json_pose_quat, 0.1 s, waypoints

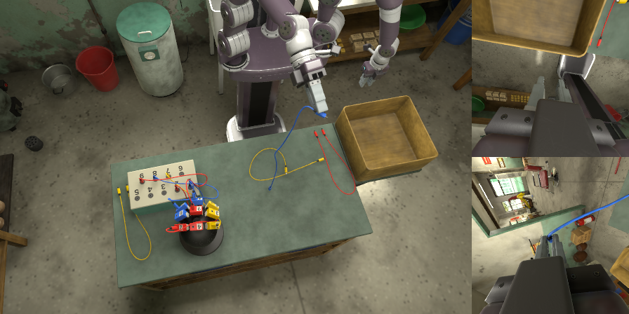R 548 -51 692, 90 15 -41, -41 -8 -91, 11. L 209 373 250, 0 -2 -100, -1 -100 2, 26. Base. Camera 974 -369 1446, -40 9 -91, 20 98 1
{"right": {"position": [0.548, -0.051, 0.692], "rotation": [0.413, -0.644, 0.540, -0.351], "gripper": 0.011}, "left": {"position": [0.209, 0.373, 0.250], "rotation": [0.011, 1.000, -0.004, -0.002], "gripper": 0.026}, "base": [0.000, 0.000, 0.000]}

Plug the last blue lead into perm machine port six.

{"right": {"gripper": 0.000}, "left": {"position": [0.209, 0.373, 0.251]}}
